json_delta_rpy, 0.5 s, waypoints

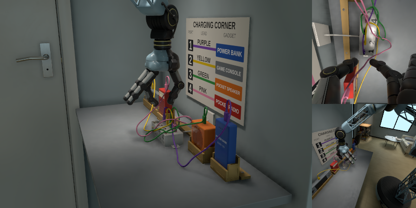R 671 571 117, -1 0 -100, -91 -42 1, 32, tips 0 -29 175, 30 125 157, 0 26 178, -30 122 159. Camera 773 -483 393, -11 96 -27, 99 11 -2

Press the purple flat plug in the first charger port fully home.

{"arm": {"position": {"x": 3.9, "y": -8.3, "z": -39.9}, "rotation": {"roll": 0.0, "pitch": -0.5, "yaw": 0.5}, "grip": 0.10, "thumb": {"thumb_x": 0.0, "thumb_y": 8.5, "thumb_z": -1.7}, "index": {"index_x": 0.0, "index_y": -2.2, "index_z": 2.4}, "middle": {"middle_x": 0.0, "middle_y": -13.2, "middle_z": -3.4}, "ring": {"ring_x": 0.0, "ring_y": 1.1, "ring_z": -1.2}}}
